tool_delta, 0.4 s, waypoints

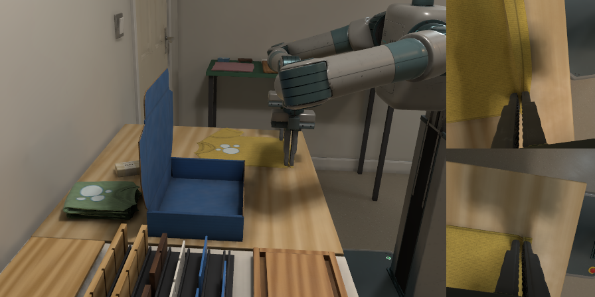R 235 542 1478, 0 100 0, 100 0 -6, 6. L 223 542 1253, 0 100 0, 100 0 -5, 6. Base. Camera 557, 1 37 93, 100 -3 0

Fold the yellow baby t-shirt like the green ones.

R501505474500500500502 L499505474501500500495 B500500500
